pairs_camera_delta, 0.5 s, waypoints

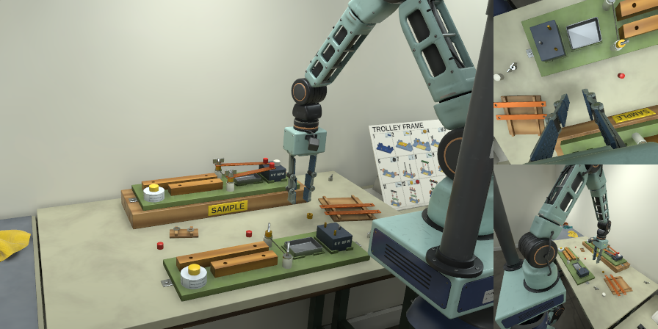R 142 79 1309, -4 94 35, -92 10 -39, 34. Base. Camera 627, 4 -94 -35

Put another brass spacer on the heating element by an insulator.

position x=+41 y=+15 z=+74 rotation rx=+0.3 ry=+0.1 rz=-0.1 | base forward=+0 left=+0 turn_left=+0.0
